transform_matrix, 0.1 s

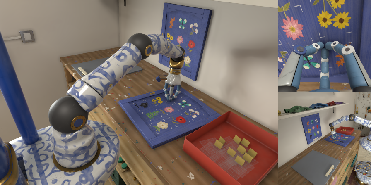R 626 108 30, -13 -9 -99, 76 62 -16, 6, tips 0 -11 147, 9 5 146, -9 6 146. Base. Camera -29 -462 593, 51 68 -53, 81 -59 3
matrix: -0.631 0.765 -0.133 0.626 0.776 0.624 -0.092 0.108 0.013 -0.161 -0.987 0.030; gripper: 0.006; thumb: 0.000 -0.011 0.147; index: 0.009 0.005 0.146; middle: -0.009 0.006 0.146
base: 0.000 0.000 0.000

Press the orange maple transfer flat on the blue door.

matrix: -0.630 0.765 -0.133 0.630 0.776 0.623 -0.094 0.107 0.011 -0.162 -0.987 0.026; gripper: 0.013; thumb: 0.000 -0.011 0.146; index: 0.010 0.012 0.148; middle: -0.015 0.009 0.149
